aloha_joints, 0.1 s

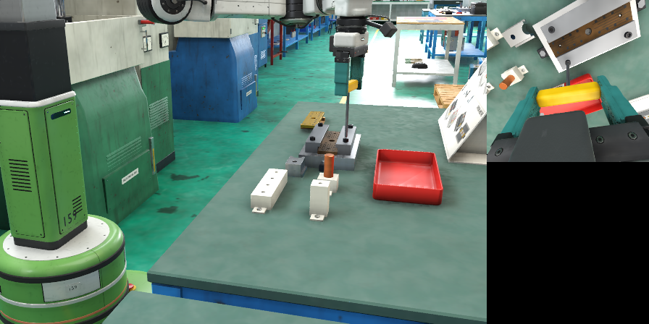R joints -46 86 81 99 -87 -100 141, 792 -32 187, 0 0 -100, 23 97 0, 83. Torso joints 397. Base. Camera 911 -1238 398, -28 91 -31, 96 29 -1
[-0.802, 1.496, 1.406, 1.721, -1.520, -1.746, 2.468, 0.88, 0.397, 0.000, 0.000, 0.000]

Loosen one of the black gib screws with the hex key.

[-0.802, 1.515, 1.428, 1.719, -1.537, -1.722, 2.432, 0.78, 0.391, 0.000, 0.000, 0.000]
